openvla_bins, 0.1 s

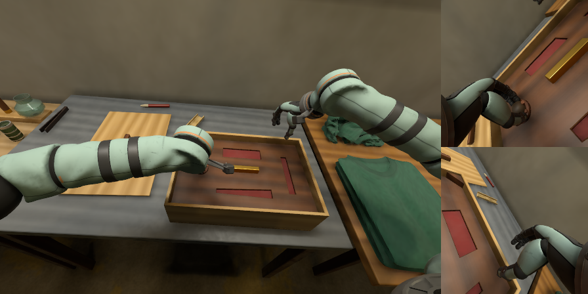R 183 -55 552, -7 67 74, -32 -71 62, 50, tips 13 8 105, 18 70 106, 3 70 106. L -53 52 529, -7 67 74, -2 74 -67, 23, tips 13 -22 104, 18 -57 105, 3 -58 105. Base. Head -19 35. Camera 524, 7 -68 -73

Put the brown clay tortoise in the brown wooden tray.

128 128 128 128 128 128 159 128 128 128 128 128 128 128 128 128 128 130 129 128 128 128 25 128 128 128 128 128 128 128 128 128 128 128 128 128 128
